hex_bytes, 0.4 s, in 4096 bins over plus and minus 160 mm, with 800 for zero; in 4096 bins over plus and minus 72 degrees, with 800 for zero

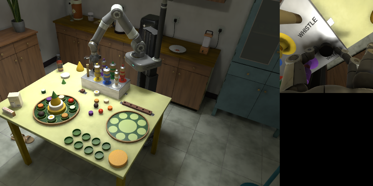R -371 1156 1887, 0 100 0, -35 0 94, 51, tips 0 -38 176, 30 124 158, 0 36 178, -30 124 158. Base. Camera 2133, 5 60 80, 100 -8 0

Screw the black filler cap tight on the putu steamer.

7FF7FF7F47F8801585C798008447E38007D881580077F7E18007D881D800800800
